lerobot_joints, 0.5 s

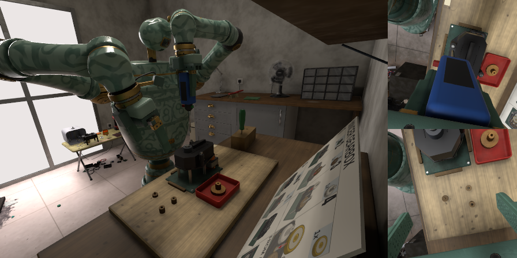R joints 129 52 -118 100 152 -89 143, 476 -230 220, -8 33 -94, 98 21 -1, 110. L joints 131 8 -92 95 158 -109 43, 378 -32 319, 0 -1 -100, 98 20 0, 42. Torso joints 312. Base. Camera 893 -402 390, -76 57 -31, 62 79 -6
{"right_j1.pos": 129.0, "right_j2.pos": 51.8, "right_j3.pos": -118.4, "right_j4.pos": 99.8, "right_j5.pos": 151.8, "right_j6.pos": -88.9, "right_j7.pos": 143.4, "right_grip.pos": 100, "left_j1.pos": 131.2, "left_j2.pos": 7.9, "left_j3.pos": -92.1, "left_j4.pos": 94.5, "left_j5.pos": 157.9, "left_j6.pos": -109.1, "left_j7.pos": 42.8, "left_grip.pos": 38, "t1.pos": 312.0, "forward.pos": 0.0, "left.pos": 0.0, "turn_left.pos": 0.0}

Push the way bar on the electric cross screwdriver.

{"right_j1.pos": 129.2, "right_j2.pos": 51.6, "right_j3.pos": -118.5, "right_j4.pos": 99.9, "right_j5.pos": 151.6, "right_j6.pos": -88.9, "right_j7.pos": 143.6, "right_grip.pos": 100, "left_j1.pos": 130.8, "left_j2.pos": 7.9, "left_j3.pos": -92.4, "left_j4.pos": 95.1, "left_j5.pos": 157.3, "left_j6.pos": -108.7, "left_j7.pos": 43.0, "left_grip.pos": 29, "t1.pos": 312.0, "forward.pos": 0.0, "left.pos": 0.0, "turn_left.pos": 0.0}
